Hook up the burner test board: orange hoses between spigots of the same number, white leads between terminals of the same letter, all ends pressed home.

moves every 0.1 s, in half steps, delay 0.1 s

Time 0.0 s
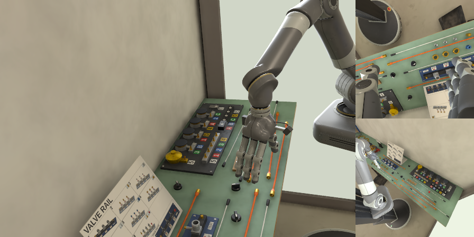C527 R549675496500600500434500425152t500408676i530590678m500590678r470590678e612567561

hold
Ri500503499r500503499
Ri500513494r500513494
Ri500520490r500520490
Ri500528483r500528483
Ri500522485r500522485
Ri500512491r500512491
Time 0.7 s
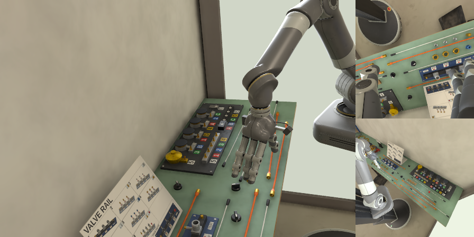C527 R549675496500600500434500425152t500407676i530618663m500590678r470618663e612567561

Ri500506494r500506494
hold
Ri500503497r500503497
Ri500503497r500503497 B500500498
Ri500503497r500503497 B500500493
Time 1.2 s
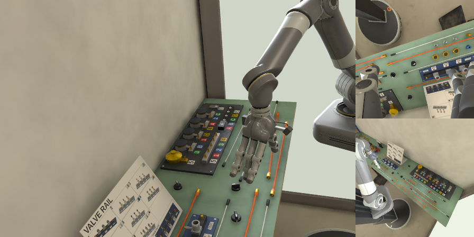C527 R549675496500600500434500425152t500407676i530620661m500590678r470620661e612567562

Ri500503497r500503497 B500500485
Ri500503497r500503497 B500500477
R499500503i500503497r500503497 B500500469
Ri500506495r500506495 B500500463
B500500456
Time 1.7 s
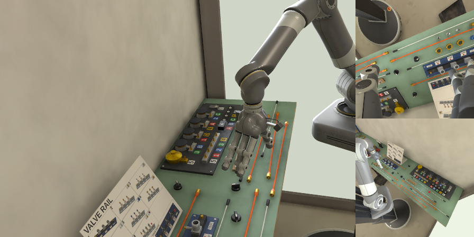C527 R543675508500600500427500432152t500407676i530618663m500590678r470618663e612567567

Ri500508493r500508493 B500500450
Ri500503497r500503497 B500500444
B500500440
R501500502 B500500435
B500500431
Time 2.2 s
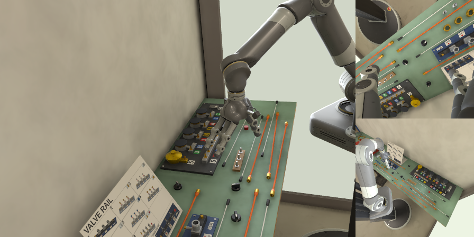C527 R534675537500600500414500450152t500407676i530624657m500590678r470624657e614567579

R501498502 B500500427
R501498502 B500500424
B500500421
B500500420
B500500419
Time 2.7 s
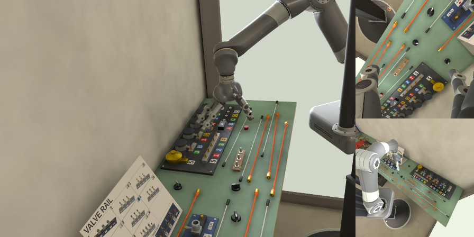C527 R532675578500600500403500477152t500407676i530624657m500590678r470624657e622567594

B500500418
B500500419
B500500421
R500500500 B500500422
B500500424
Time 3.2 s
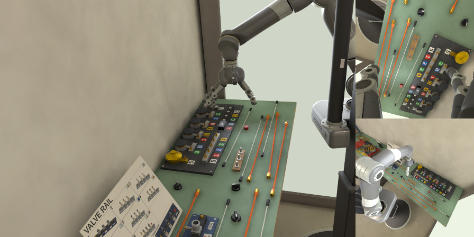C527 R544675619500600500400500509152t500407676i530624657m500590678r470624657e634567607

B500500427
B500500431
B500500436
B500500441
B500500446
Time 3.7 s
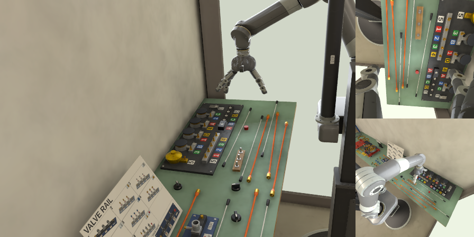C527 R562675649500600500406500534152t500407676i530624657m500590678r470624657e646567614

B500500452
R500500498 B500500459
B500500465
B500500472
B500500479
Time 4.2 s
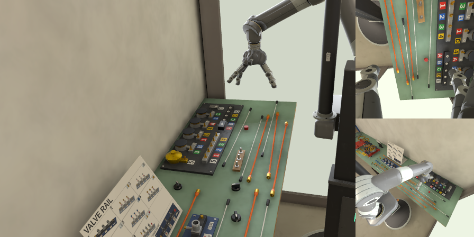C527 R577675664500600500412500548152t500407676i530624657m500590678r470624657e654567617

R498498498 B500500487
hold
B506500499
B520500500
B535500501
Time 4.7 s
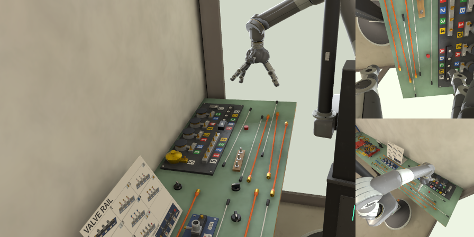C527 R580675668500600501413500550152t500407676i530624657m500590678r470624657e657567620

B546500501
B552500500
R500500498 B554500500
B550500500
B540500500
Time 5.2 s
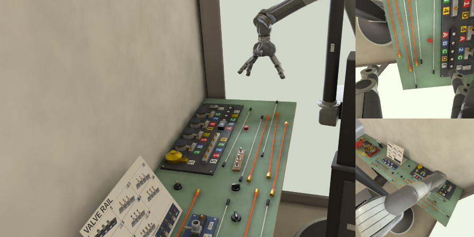C527 R595675694500600500413500550152t500407676i530624657m500590678r470624657e671567644

B527500500
B512500501
B502500503
B499500508
B499500514
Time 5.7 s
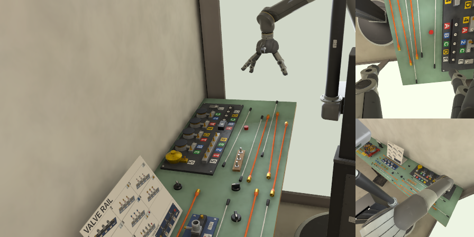C527 R597675698500600500413500549152t500407676i530624657m500590678r470624657e674567650

B500500520
R500500498 B500500526
B500500533
R498500498 B500500538
B500500543
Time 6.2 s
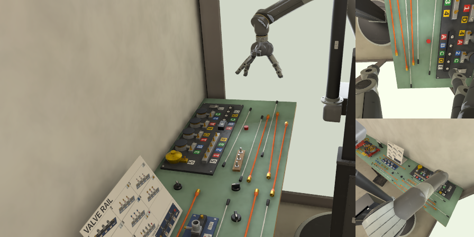C527 R586675688500600500408500539152t500407676i530624657m500590678r470624657e668567648

B500500547
B500500552
B500500557
B500500562
B500500566
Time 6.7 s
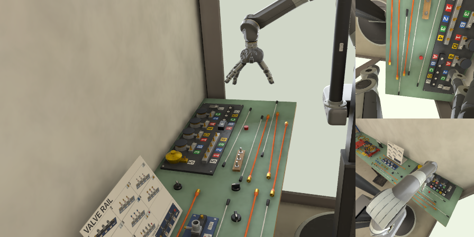C527 R569675665500600500402500519152t500407676i530624657m500590678r470624657e658567643

R500498498 B500500569
B500500572
B500500575
R500500500 B500500578
B500500580
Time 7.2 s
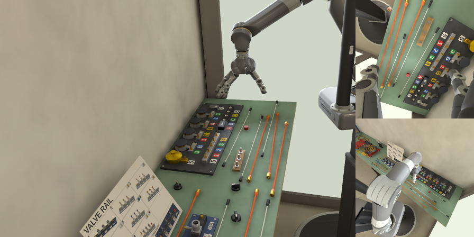C527 R555675629500600500400500491152t500407676i530624657m500590678r470624657e645567633

B500500581
R501500498 B500500582
B500500583
B500500583
B500500583
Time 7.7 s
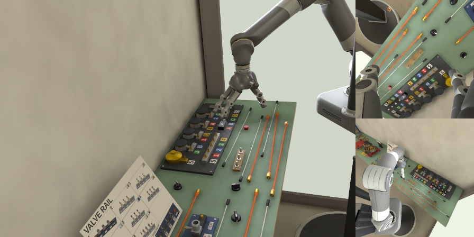C527 R551675585500600500408500460152t500407676i530624657m500590678r470624657e636567618

B500500583
B500500582
B500500580
B500500578
B500500576
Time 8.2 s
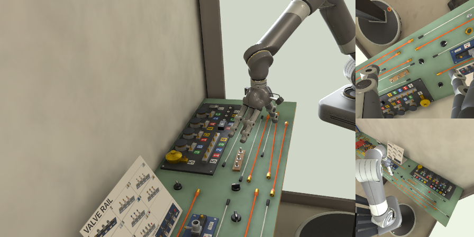C527 R561675543500600500425500433152t500407676i530624657m500590678r470624657e631567601

B500500573
B500500569
B500500566
B500500562
B500500558
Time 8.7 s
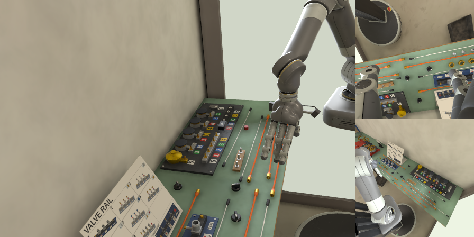C527 R579675512500600500446500416152t500407676i530624657m500590678r470624657e632567586

R498500502 B500500553
B500500548
B500500543
B500500538
B500500533
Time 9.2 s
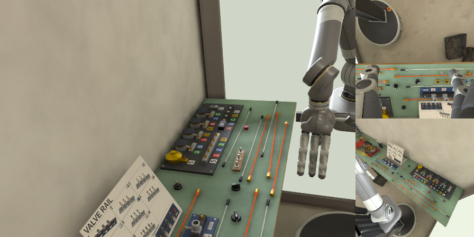C527 R596675494500600500462500408152t500407676i530624657m500590678r470624657e635567576

R500498502 B500500527
B500500521
B500500515
R498500502 B500500509
hold
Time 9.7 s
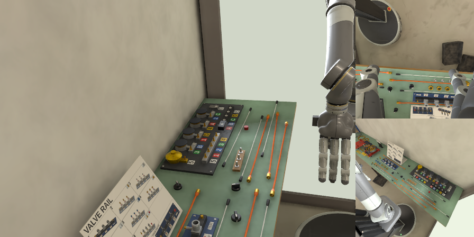C527 R604675488500600500469500405152t500407676i530624657m500590678r470624657e636567573

hold
hold
hold
R492502521500502500500t500505500m500495500
R483504546500506500500t500512500m500488500
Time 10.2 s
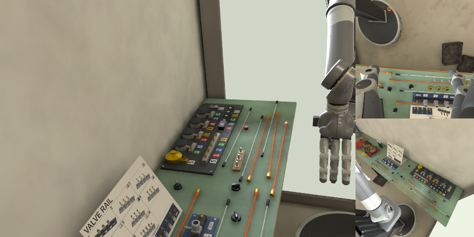C527 R603675489500600500468500405152t500409676i530624657m500589678r470624657e637566574

R475506570502510500500
R467508585502514500500t500510499m500490499
R462510599502516500500t500508499m500489499
R457512608502518500500t500507500m500489500
R456512612502520500500t500507500m500488500
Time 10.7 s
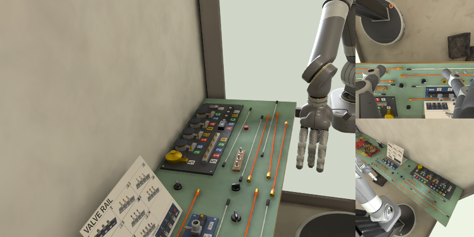C527 R593678514499600501456501410122t500424676i530624657m500570678r470624657e643561585

R456512612504522500500t500507500m500487500
R456510612504524500500t500507500m500488500
R458510612504524500500t500508500m500488500
R456512612504524500500t500508500m500488500
R456512612504524500500t500509499m500488495
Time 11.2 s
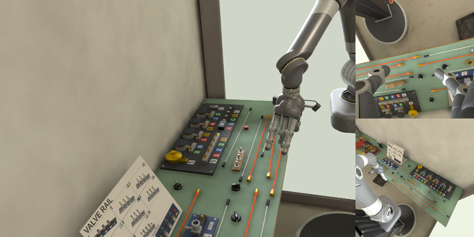C527 R581681545500600503437502423095t500434676i530624657m500552678r470624657e648559593

R458512612506526501500t500509500m500488490
R460512612506526503500t500510500m500487483
R470516616504528502500t500510500m500490487
R484518617504528502500t500510500m500496493
R494520618506528503500t500511494m500498498
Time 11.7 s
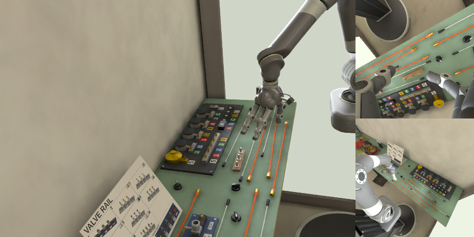C527 R572685578500600506419504442063t500447676i530624657m500534661r470624657e648559598

R504520617506528503500t500512489m500499499
R506522617506528503500t500512485
R506522617504528502500t500510488
R506522617504528504500t500511497i500497502m500488496r500497503
R508522617506528505500t500496505i500501500m500499500r500501500
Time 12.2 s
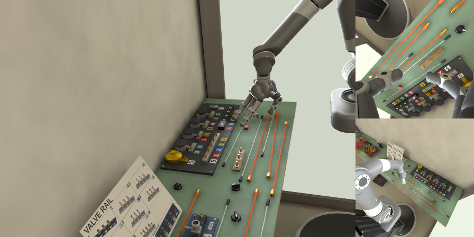C527 R573691611500600509406503467042t500465661i530624658m500531659r470624657e648558604

R508522617506526503500t500498501m500502501
R506522617506526503500t500499495r500501499
R504522619504528504500
R506522619504526504500m500501500
R510522618506526505500
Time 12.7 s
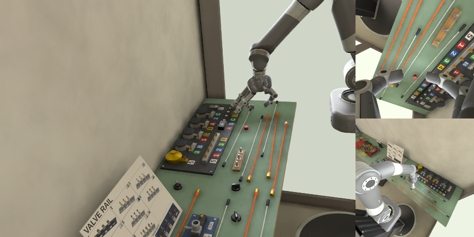C527 R575698644500599512400501492044t500465658i530625657m500532660r470623658e642561612

R510522618506526505500r500502498
R516522616506524505500
R524524615504522504500
R530522614504522504500
R534522614504522504500
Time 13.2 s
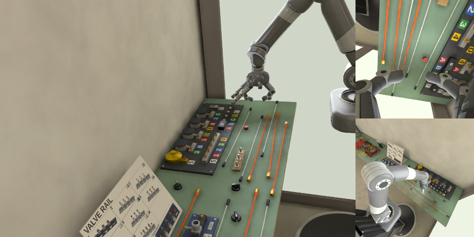C527 R580704677500599516401497516044t500465658i530625657m500532660r470623659e636566624

R535522610504520504500
R535520610504518502500
R532518600504516502500
R529518587504512502500
R523514569504508502500
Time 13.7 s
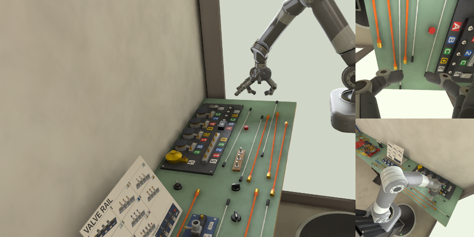C527 R590710706500598518405494532044t500465658i530625657m500532660r470623659e633572638

R517508548502506502500
R507504525
hold
R500500498502500500500
R500498498
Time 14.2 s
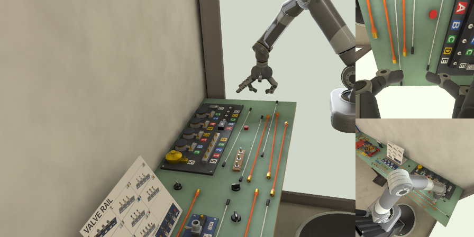C527 R592711712500598518406493535044t500465658i530625657m500532660r470623659e633574642

E498500
E482503
E453507
E419512
E394516
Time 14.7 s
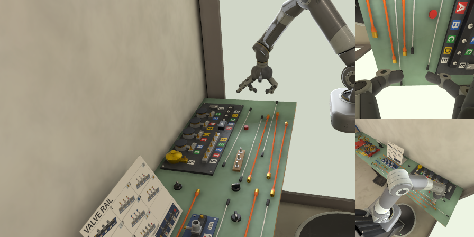C527 R592711712500598519406493535044t500465658i530625657m500532660r470623659e633574642

E385517
E394516
E420512
hold
hold
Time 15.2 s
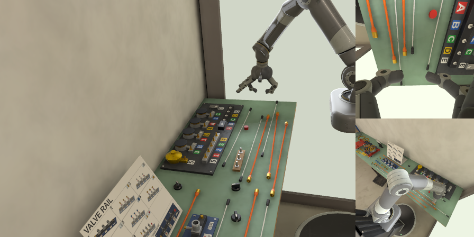C527 R592711712499598519406493535044t500465658i530625657m500532660r470623659e633574642

hold
hold
hold
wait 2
R494510516501504502500
R488522532501510502500
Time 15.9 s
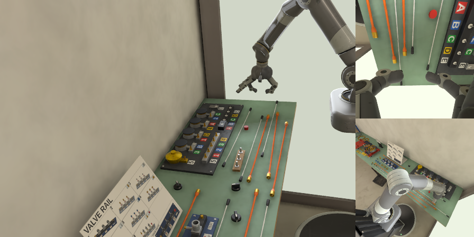C527 R592711713499598519407493535044t500465658i530625657m500532660r470623659e632575643

R482532548502516503500
R477536562503522505500
R473538574505528507500
R470542581506532508500
R473544574506530508500
